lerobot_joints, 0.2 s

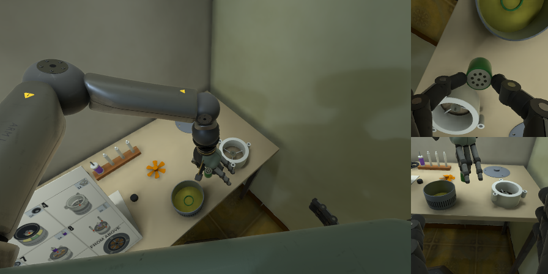R joints -65 -4 53 129 -72 33 86, 180 -277 227, 80 55 -23, 58 -81 10, 126, tips 0 -75 145, 23 74 147, 0 74 147, -23 74 147. L joints 87 4 -108 98 -70 -4 66, 411 -50 149, -2 -4 -100, 47 88 -4, 27, tips 0 23 145, 23 -87 141, 0 -22 146, -23 -87 141. Torso joints 896. Base. Camera 123 -8 775, 57 -6 -82, -11 -99 0
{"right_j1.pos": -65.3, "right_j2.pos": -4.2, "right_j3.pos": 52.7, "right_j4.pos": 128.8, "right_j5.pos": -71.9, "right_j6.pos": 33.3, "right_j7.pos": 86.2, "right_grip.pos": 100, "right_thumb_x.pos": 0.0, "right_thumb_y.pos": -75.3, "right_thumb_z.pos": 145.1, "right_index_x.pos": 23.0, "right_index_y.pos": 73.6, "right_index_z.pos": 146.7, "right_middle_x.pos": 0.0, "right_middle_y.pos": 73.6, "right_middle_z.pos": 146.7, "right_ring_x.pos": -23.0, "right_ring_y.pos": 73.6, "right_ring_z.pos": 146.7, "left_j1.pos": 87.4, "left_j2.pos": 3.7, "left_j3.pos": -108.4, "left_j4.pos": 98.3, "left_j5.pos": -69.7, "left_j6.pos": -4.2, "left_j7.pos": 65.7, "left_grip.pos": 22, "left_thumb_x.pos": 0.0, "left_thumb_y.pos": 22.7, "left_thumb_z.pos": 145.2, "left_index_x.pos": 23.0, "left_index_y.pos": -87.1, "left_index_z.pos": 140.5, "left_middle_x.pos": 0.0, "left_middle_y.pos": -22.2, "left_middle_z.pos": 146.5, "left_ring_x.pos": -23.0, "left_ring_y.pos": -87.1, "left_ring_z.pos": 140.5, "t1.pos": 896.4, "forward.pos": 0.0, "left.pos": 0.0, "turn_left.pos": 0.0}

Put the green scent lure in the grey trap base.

{"right_j1.pos": -65.0, "right_j2.pos": -4.0, "right_j3.pos": 52.7, "right_j4.pos": 128.8, "right_j5.pos": -71.9, "right_j6.pos": 33.1, "right_j7.pos": 86.5, "right_grip.pos": 100, "right_thumb_x.pos": 0.0, "right_thumb_y.pos": -75.3, "right_thumb_z.pos": 145.1, "right_index_x.pos": 23.0, "right_index_y.pos": 73.6, "right_index_z.pos": 146.8, "right_middle_x.pos": 0.0, "right_middle_y.pos": 73.6, "right_middle_z.pos": 146.8, "right_ring_x.pos": -23.0, "right_ring_y.pos": 73.6, "right_ring_z.pos": 146.8, "left_j1.pos": 87.3, "left_j2.pos": 3.5, "left_j3.pos": -108.4, "left_j4.pos": 97.8, "left_j5.pos": -69.7, "left_j6.pos": -4.0, "left_j7.pos": 65.4, "left_grip.pos": 10, "left_thumb_x.pos": 0.0, "left_thumb_y.pos": 18.2, "left_thumb_z.pos": 144.1, "left_index_x.pos": 23.0, "left_index_y.pos": -87.6, "left_index_z.pos": 140.4, "left_middle_x.pos": 0.0, "left_middle_y.pos": -15.9, "left_middle_z.pos": 144.7, "left_ring_x.pos": -23.0, "left_ring_y.pos": -87.6, "left_ring_z.pos": 140.4, "t1.pos": 896.4, "forward.pos": -36.2, "left.pos": 28.9, "turn_left.pos": 2.3}
